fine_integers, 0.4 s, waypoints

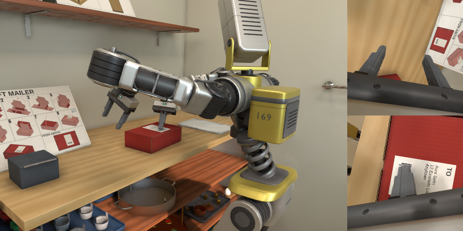R 460 -31 949, -18 48 -86, 89 45 7, 0. L 442 265 1034, 45 18 -87, 88 8 47, 70. Base. Camera -361 889 1274, 62 -76 -21, -77 -63 3
45998,-3108,94873,-13863,-22941,-4632,0,44250,26495,103363,18727,21313,6626,6973,0,0,0

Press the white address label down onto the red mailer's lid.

46263,-9399,100546,-13870,-22936,-4575,4000,44285,26470,103347,18729,21313,6630,6973,-3,1,-1
